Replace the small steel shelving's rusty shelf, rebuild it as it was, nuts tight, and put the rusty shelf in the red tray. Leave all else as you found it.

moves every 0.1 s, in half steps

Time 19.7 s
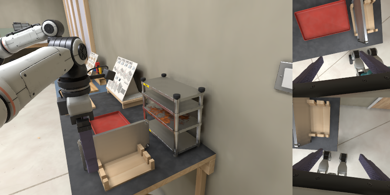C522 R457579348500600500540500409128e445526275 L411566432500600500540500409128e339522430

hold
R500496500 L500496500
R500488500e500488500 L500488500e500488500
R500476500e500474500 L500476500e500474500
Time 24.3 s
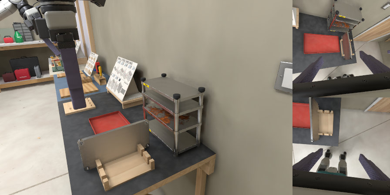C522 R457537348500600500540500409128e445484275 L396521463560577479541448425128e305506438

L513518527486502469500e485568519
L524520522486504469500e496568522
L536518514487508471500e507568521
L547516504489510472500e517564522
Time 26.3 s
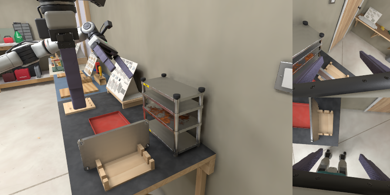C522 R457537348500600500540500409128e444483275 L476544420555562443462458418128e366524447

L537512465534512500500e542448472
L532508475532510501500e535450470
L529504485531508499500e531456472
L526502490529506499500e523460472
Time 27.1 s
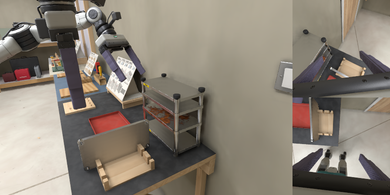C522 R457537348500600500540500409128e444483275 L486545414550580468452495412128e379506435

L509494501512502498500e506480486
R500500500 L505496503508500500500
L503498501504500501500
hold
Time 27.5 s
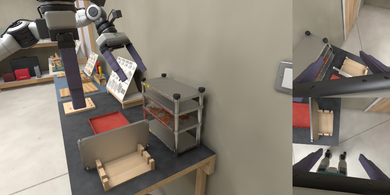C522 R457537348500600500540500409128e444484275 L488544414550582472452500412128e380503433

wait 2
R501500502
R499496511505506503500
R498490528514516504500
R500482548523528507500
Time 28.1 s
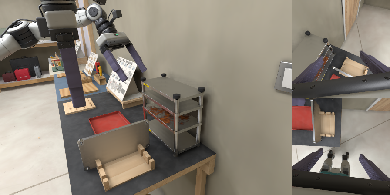C522 R457536351499600505535505406128e444484275 L488544414550582472452500412128e380503433

R502470566531540513500
R503456583538550522500e500498500
R509438596546558527500e497496499
R516416604551566535500e499500498
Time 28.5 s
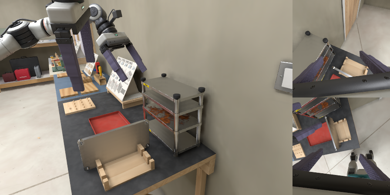C522 R458526368492593535496534406128e444484275 L488544414550582472452500412128e380503433

R526394605555570543500e501502497
R538374601558572551500e501500496
R551354589560572559500e503500495
R562340571563568566500e502502493
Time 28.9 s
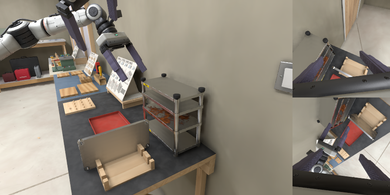C522 R466499390491566575435553446128e444484276 L488544414550582472452500412128e380503433

R572332551564562570500e502502493
R580332529564554570500e502502493
R580340509561544569500
R579354490558536564500
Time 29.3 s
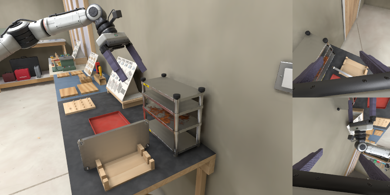C522 R483463397504523597402520499128e445484276 L487544414550582472452500412128e380503433

R573372479553530555500
R564396472544522547500
R552420471537514537500
R536448480526510523500
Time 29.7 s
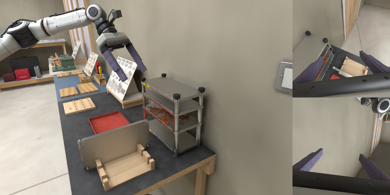C522 R497440391518494598403481516128e445484276 L487544414550582472452500412128e380503433

R520474490514506512500
R505490496
hold
hold
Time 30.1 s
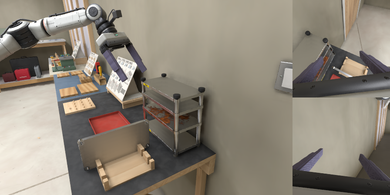C522 R499436390521488597405474517128e445485275 L488544414550582472452500412128e380503433

hold
R500500500500500500500
R500494500503500503500
R502484499508502506500
R504474501516502510500
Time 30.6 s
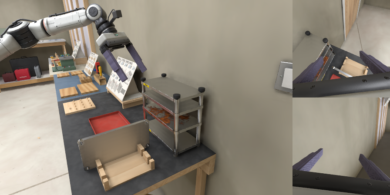C522 R499435390522486597406471517128e445485275 L488544414550582472452500412128e380503433

R506464498521502512500
R509458495524504518500e496496501
R512450492530504522500e496494501
R519446486536506527500
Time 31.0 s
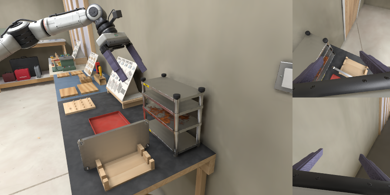C522 R501425389527471592411457512128e445484276 L488544414550582472452500412128e380503433

R527446479539506532500
R535450470542506535500
R541458464544508539500
R548466458547510544500
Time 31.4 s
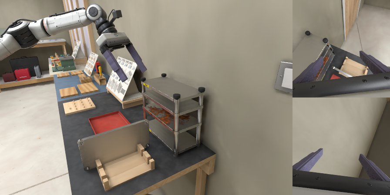C522 R509415383542453578426432499128e445484276 L488544414550582472452500412128e380503433

R555480454548512548500e500502506
R561500447547512550500
R564522444546514555500
R566540442545516557500
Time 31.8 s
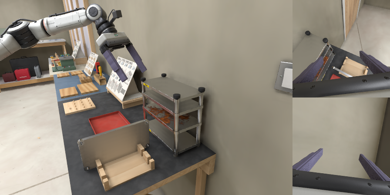C522 R522414371567450554456414475128e446485277 L488544414550582472452500412128e380503433

R560564444543518558500e498500507
R554584445540520561500e496498508
R542602447536522562500e499500509
R531624451535524565500e500502508
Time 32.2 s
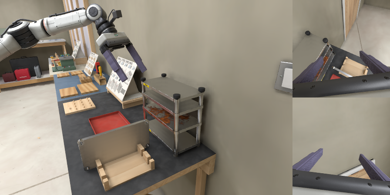C522 R533432359591473530491414450128e446486277 L488544414550582472452500412128e380503433

R524656457537526570500e502506512
R518702469539526578500e507512517
R509732481542528581500e512520519
R500728487542532575500e513524521
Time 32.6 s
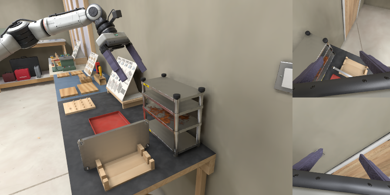C522 R537474352597522511523438425128e448489279 L487544414550582472452500412128e380503433

R488706489539534563500e515526521
R480682489534534554500e514526519
R473662487528534550500e512524517
R470640484524536543500e509522516
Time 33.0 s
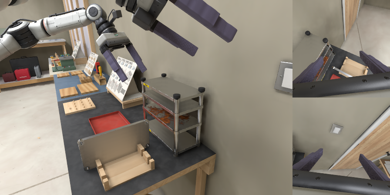C522 R533516349580560499520471406128e451494283 L488544414550582472452500412128e380503433

R467620483518534536500e509520514
R466600483514530531500e507518510
R469580487512526526500e507516508
R473564487508522519500e506514506
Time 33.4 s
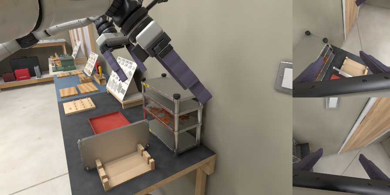C522 R526539346563577491502486401128e453498285 L488544414550582472452500412128e380503433

R480546489504516513500e506510505
R487528493503510510500e504506505
R495512497
hold
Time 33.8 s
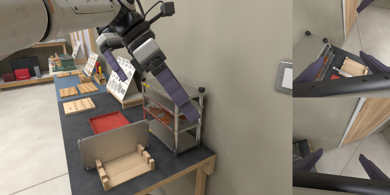C522 R523546345556582487494489401128e454500285 L488544414550582472452500412128e380503433

hold
B500500501
B498500507
B493500519
R496498501 B488500533
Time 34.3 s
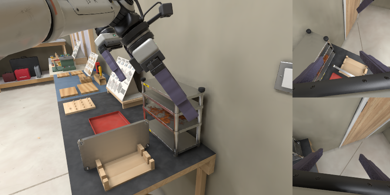C522 R521546348556582489497489401128e453500287 L484544417551582473454500411128e376503433

R495496504 L495498504 B485499546
R497498503 B482499556
L499500503 B479499564
R498500501 B476499569
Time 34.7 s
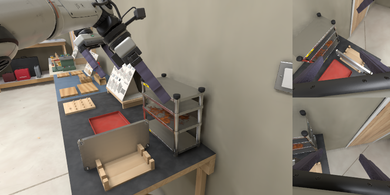C522 R506546373557582498513489402128e449500301 L458544435554582482469500405128e349503432

R496498501500500500500 B475498572
R498498501 L497498499 B476498572
B477498570
B479499564
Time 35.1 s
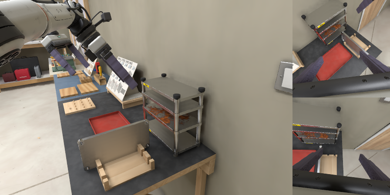C522 R480546400556582511535489407128e440500318 L419544450557582495491500400128e313503423

B481499557
L502500499 B484499547
R504500499 B488499535
L506502498 B493500522
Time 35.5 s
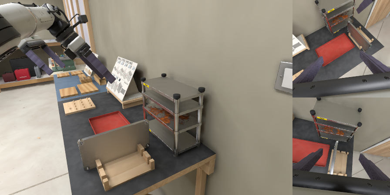C522 R459546414554582519548488413128e433500328 L392544454558582503506500400128e292503412

R504502499 B498500509
R504502499 L504502501 B507500506
B520500514
B533501525
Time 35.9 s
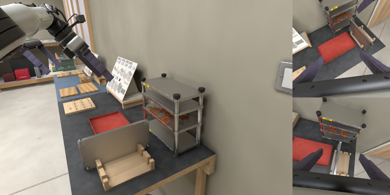C522 R457545420553582522551489415128e434500333 L389543458557582506510500400128e290503413

R499506509 L498506507 B544502534
L497504505 B553502540
B558502545
B560503547
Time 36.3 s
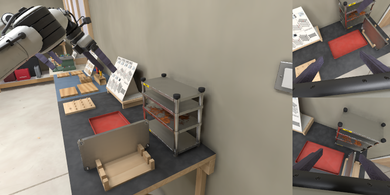C522 R453546455550582528561489422128e440500365 L380544484556582512521500402128e287503427

R498500501 B559503546
B554502542
B547502536
B537501529
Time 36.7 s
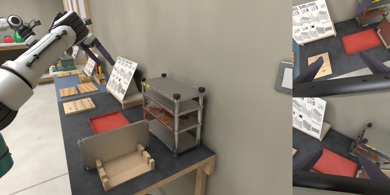C522 R443546491546582534571489430128e441500400 L367544511554582519534499406128e282503442

R501498497 B525500520
B512500509
R502496493 L503496495
hold
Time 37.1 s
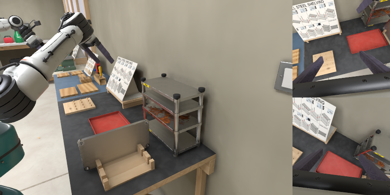C522 R439546501545582535573488433128e442500410 L363544518553582521537499407128e281503446

hold
hold
hold
hold
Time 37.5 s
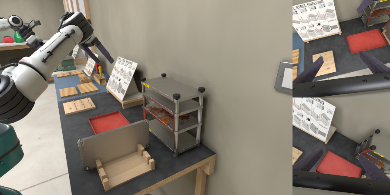C522 R439546500545582536573489433128e442500409 L363544517553582521537500407128e281503446

hold
B500500499
B502500493
B506500483
B511500472
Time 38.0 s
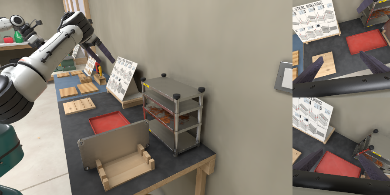C522 R443546499546582535572489431128e443500408 L367544518554582520535500406128e283503448

R504502501 L505502503 B514499461
L504502501 B517499452
R504500499 B520499444
L502500499 B523499437
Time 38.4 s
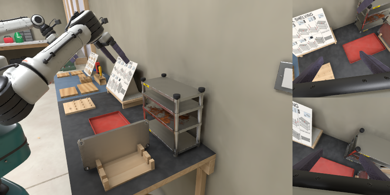C522 R467546492550582528561489422128e454500402 L394544521556582512521500402128e301503465

B525499431
R502502499 B526498427
L504500499 B527498425
B527498423
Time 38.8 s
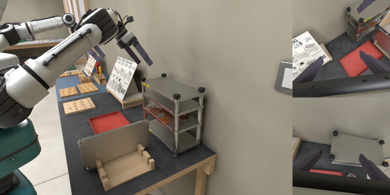C522 R500546474555582516542489410128e467500389 L436544519557582499499500400128e333503484

B527498423
B527498425
B526498429
B524499434
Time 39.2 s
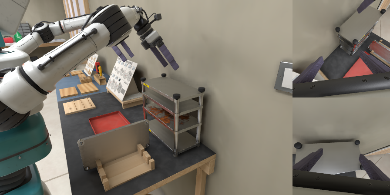C522 R529546448557582503520489403128e478500373 L478544507555582486476499403128e369503497

L498498501 B521499440
B518499447
B516499455
B513500465
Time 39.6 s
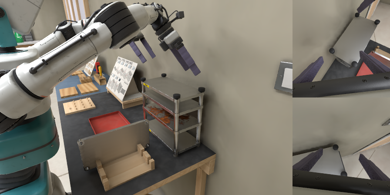C522 R546546426557582493504489401128e483500360 L505544492552582477460500408128e396503500

R499500503 L496500501 B509500476
R497498503 B505500486
R497498503 L497498503
L499498503
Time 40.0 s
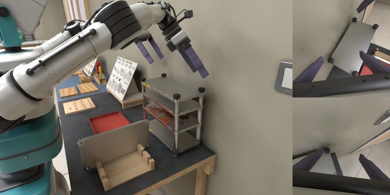C522 R550546419556582490499489401128e484500357 L512544487551582474456500410128e404503501

hold
hold
hold
R509516514504504499461 L512518511500500500461
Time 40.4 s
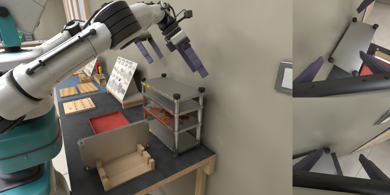C522 R550546419556582490499489401128e484500357 L512544487551582474456500410128e404503501

R518532532507508496460 L525538526500500500460
R529548547510512493460 L539556538500502500460
R535556552512514492500 L545564543
R529550547510512493460 L538558536500500500460
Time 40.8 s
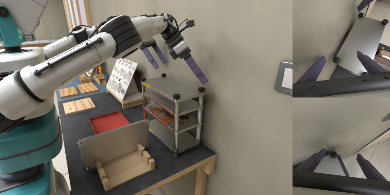C522 R556556428559580491490496401100e484508367 L520555495551582473455499411100e412511499

R522536537508510493460 L530544528502498499460
R512518519505506494460 L515522516502498499460
R504506505501500497480 L506506505502500499480
hold
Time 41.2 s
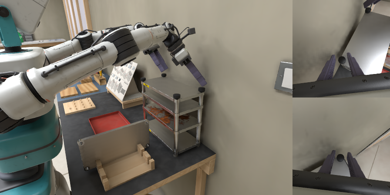C522 R559561433561579491485500401041e482513374 L524561498551582474455500411041e418516496

R500498500502500499500
hold
hold
R500514500 L498514501
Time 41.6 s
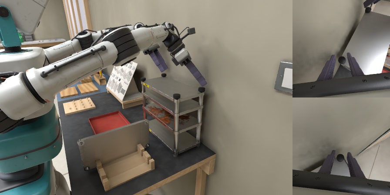C522 R559561433561579491485500401041e482513373 L524561498551582474455500411041e418516496

R503530501 L499528503499500498500
R503536501498500501500 L501536502e493510511
R500530500498500501460 L502530499500500500460
R498518501 L500516500
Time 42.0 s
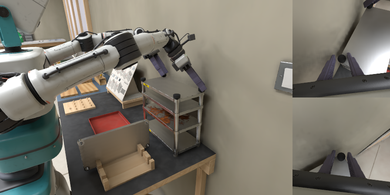C522 R559567433561579491485500401041e483516373 L524568499551582474455500411041e416518498

hold
R500500500
hold
hold
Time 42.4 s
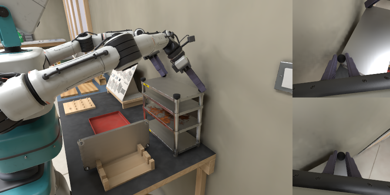C522 R559568433561579491485500401029e483516373 L524568499551582474455500411029e416518498

R500500500500496500500 L500500500500494500500
R503500501500472500500e521478447 L501500502500470500500
R501500504500444500500 L501500504498446501500
R499500504503430501500 L501500504500432500500
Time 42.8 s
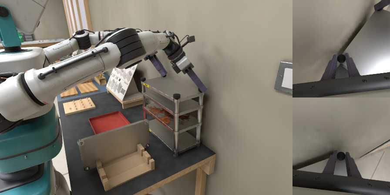C522 R559568434562579504506500400029e488513362 L524568499556582486475500403028e412514500

R499500504501424502500 L501502504498426501500e492432475
R497500505500420500500 L499502504498422501500
R497502505500420500500e521524420 L497502505498418501500e530450442
R497502505501420502500 L497502505498420501500e543484449
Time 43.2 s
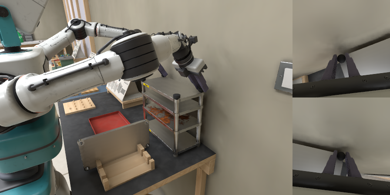C522 R559568434549579538561500421029e494516341 L524568500554582520534500406028e413500491

R497500505500424500500 L497502505498422501500e551512455
R497500503500426500500 L499502503498426501500e557532455
R497500503500430500500e505548524 L497502503498430501500e561540447
R497500503499436498510 L497502503497434499511
